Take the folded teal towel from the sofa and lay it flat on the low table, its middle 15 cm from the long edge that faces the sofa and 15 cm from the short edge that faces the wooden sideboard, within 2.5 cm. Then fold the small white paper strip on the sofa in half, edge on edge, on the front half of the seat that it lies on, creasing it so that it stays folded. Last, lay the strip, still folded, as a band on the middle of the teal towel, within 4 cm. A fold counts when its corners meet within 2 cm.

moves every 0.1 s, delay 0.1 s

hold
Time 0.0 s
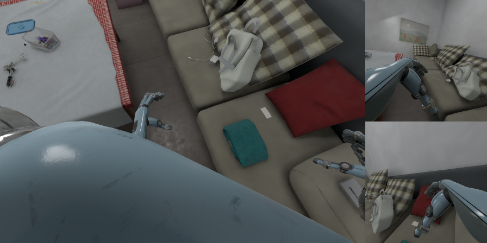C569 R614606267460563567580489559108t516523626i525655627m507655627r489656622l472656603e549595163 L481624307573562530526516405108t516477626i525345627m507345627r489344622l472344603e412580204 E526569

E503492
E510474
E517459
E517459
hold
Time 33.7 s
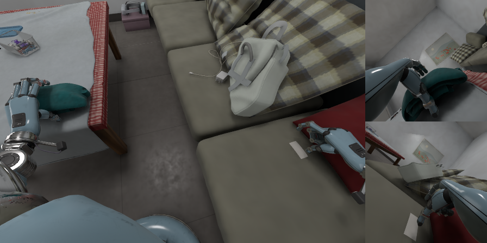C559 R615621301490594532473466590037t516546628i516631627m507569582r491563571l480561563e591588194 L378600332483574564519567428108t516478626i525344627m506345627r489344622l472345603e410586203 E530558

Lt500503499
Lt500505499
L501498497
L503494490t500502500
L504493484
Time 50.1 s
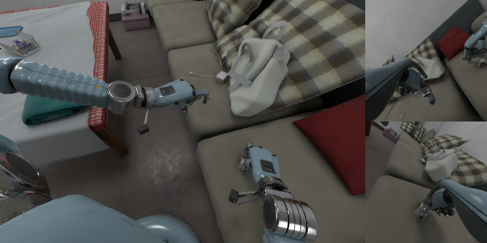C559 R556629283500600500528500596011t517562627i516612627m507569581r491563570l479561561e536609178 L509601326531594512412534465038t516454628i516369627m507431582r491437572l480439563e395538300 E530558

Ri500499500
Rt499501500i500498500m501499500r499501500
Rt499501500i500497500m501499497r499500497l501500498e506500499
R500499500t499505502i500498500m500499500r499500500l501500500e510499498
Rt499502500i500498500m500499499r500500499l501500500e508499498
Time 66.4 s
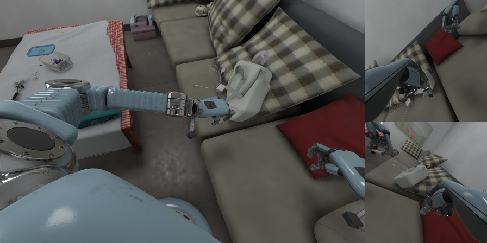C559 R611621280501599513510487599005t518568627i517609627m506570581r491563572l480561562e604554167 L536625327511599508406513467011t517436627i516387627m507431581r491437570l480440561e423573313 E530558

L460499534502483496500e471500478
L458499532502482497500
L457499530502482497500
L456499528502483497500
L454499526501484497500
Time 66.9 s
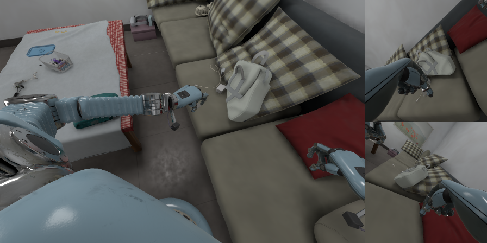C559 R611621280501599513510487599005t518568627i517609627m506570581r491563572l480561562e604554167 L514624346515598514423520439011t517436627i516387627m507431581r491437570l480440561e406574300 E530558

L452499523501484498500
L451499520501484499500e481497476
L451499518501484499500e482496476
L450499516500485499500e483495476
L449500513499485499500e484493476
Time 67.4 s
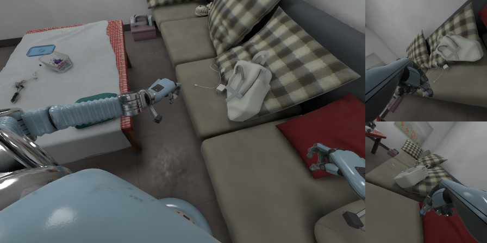C559 R611621280501599513510487599005t518568627i517609627m506570581r491563572l480561562e604554167 L487623358513597520445524420011t517436627i516387627m507431581r491437570l480440561e395572287 E530558

L449500509499486500500
L448499507499487500500
L447500505499487501500
L447500503498487501500
L447500501498488501500
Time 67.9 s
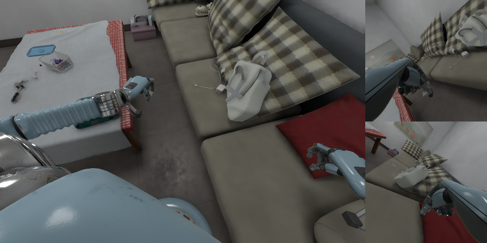C559 R611621280501599513510487599005t518568627i517609627m506570581r491563572l480561562e604554167 L458623363509598520466522408011t517436627i516387627m507431581r491437570l480440561e386566274 E530558

L447500501498489501500e488484480
L448500501498489501500e490484483
L448499501498488501500e492486484
L448499501498488501500e493488484
L448500501498489501500e494488486
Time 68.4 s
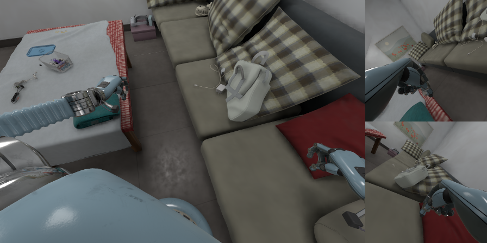C559 R611621280501599513510487599005t518568627i517609627m506570581r491563572l480561562e604554167 L429622363504598517487518402011t517436627i516387627m507431581r491437570l480440561e379558263 E530558

L448500501498489501500e495488488
L448499501498489501500e496489490
L450503499497489501500e497489495
L452507498496490501500e497487499
L455511497495492500500e498488504
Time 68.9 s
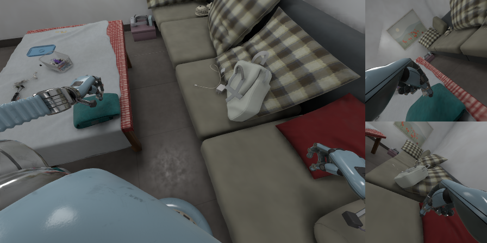C559 R611621280501599513510487599005t518568627i517609627m506570581r491563572l480561562e604554167 L400624364500599512507512401011t517436627i516387627m507431581r491437570l480440561e377551258 E530558

L460513496495494500500e499488505
L468511496495495500500
L476509496496496500500
L488505498
L497501499
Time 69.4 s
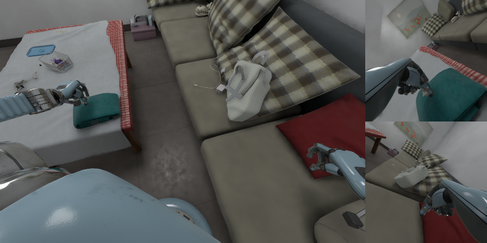C559 R611621280501599513510487599005t518568627i517609627m506570581r491563572l480561562e604554167 L382629361500600504516504401011t517436627i516387627m507431581r491437570l480440561e376544260 E530558

L500500500
hold
L501501500
L504507501498500500500
L508514502497500500500
L508517503498500499500
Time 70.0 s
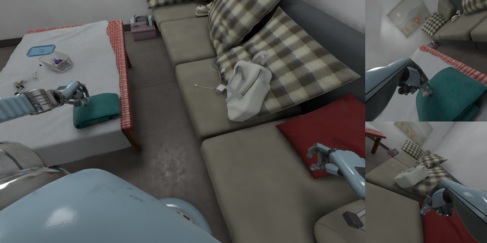C559 R611621280501599513510487599005t518568627i517609627m506570581r491563572l480561562e604554167 L383631362499600503516503401011t517436627i516387627m507431581r491437570l480440561e376545262 E530558

L506517502498500499500
L504514501
L501510500
L500505499
hold
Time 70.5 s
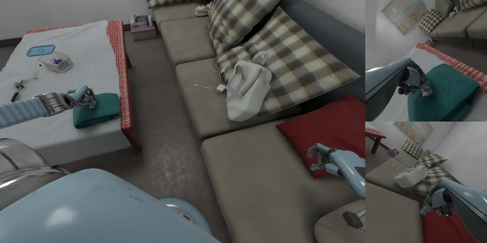C559 R611621280501599513510487599005t518568627i517609627m506570581r491563572l480561562e604554167 L386639362500600500516500401011t517436627i516387627m507431581r491437570l480440561e378551265 E530558

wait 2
Lt499500500
L500500500t499503500i500496500m500500499l500500501
Lt499506500i500493500m501500500r499499501
Lt499507500i500492500m500500501r499499502l501500502
Ll501500501
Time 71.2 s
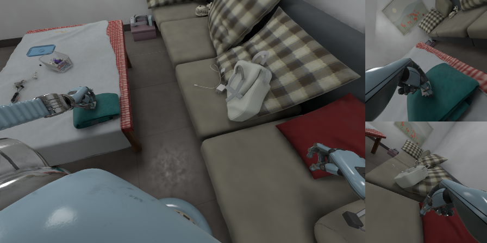C559 R611621280501599513510487599005t518568627i517609627m506570581r491563572l480561562e604554167 L386640362500600500516500401015t517439627i516383627m507431581r491437570l479440562e378551264 E530558

Lt499504500r500500501
hold
hold
L500494500
L499483500
L503473499501501500500t499512500i500489500
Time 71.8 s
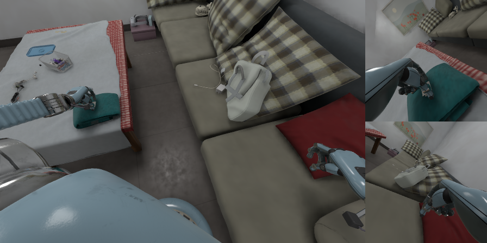C559 R611621280501599513510487599005t518568627i517609627m506570581r491563572l480561562e604554167 L386639362500600500517500401021t517442628i516378627m506431582r491437572l479440563e378550264 E530558

L508467498503502500500t499514500i500488500
L516468495506505500500i500490500
L526473493510510500500
L532478492513512500500t500502500
L535479491514512500500
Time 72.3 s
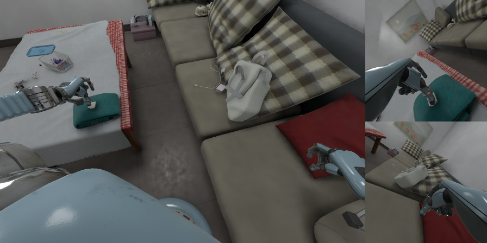C559 R611621280501599513510487599005t518568627i517609627m506570581r491563572l480561562e604554167 L393623361501600509508509401040t516456628i516367627m506431582r491437572l479440563e375544256 E530558

L535479491514512500500
L533480492514512500500
L529484493512510500500
L522488495509508499500
L514492497505505499500
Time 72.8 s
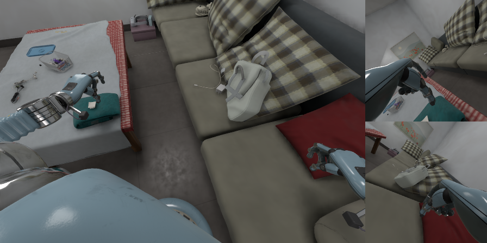C559 R611621280501599513510487599005t518568627i517609627m506570581r491563572l480561562e604554167 L411612357504594533487533406041t516456628i516366627m506431582r491437572l479440563e378558240 E530558

hold
L501500500
L500500500500501500500
L500500500
hold
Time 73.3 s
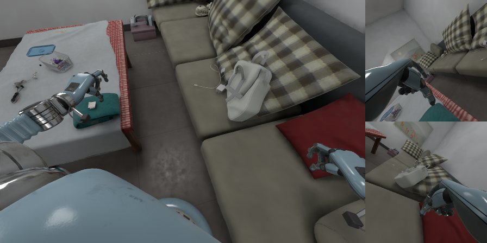C559 R611621280501599513510487599005t518568627i517609627m506570581r491563572l480561562e604554167 L414609357506593537483537409041t516456628i516366627m506431582r491437572l479440563e379560238 E530558

hold
hold
hold
hold
hold
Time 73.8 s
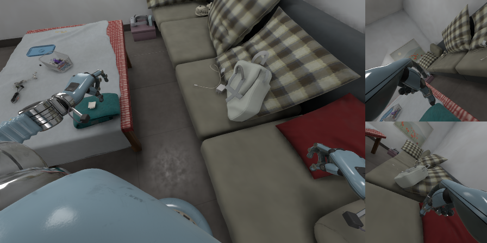C559 R611621280501599513510487599005t518568627i517609627m506570581r491563572l480561562e604554167 L414610357507593537483537409041t516456628i516366627m506431582r491437572l479440563e379560238 E530558

hold
hold
hold
hold
hold
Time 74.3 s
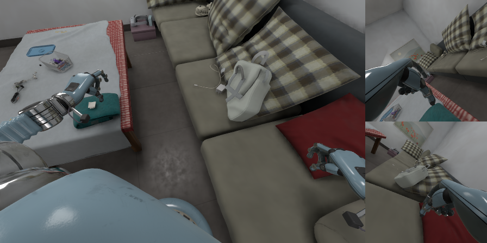C559 R611621280501599513510487599005t518568627i517609627m506570581r491563572l480561562e604554167 L414610357507593537483537409041t516456628i516366627m506431582r491437572l479440563e379560238 E530558

done
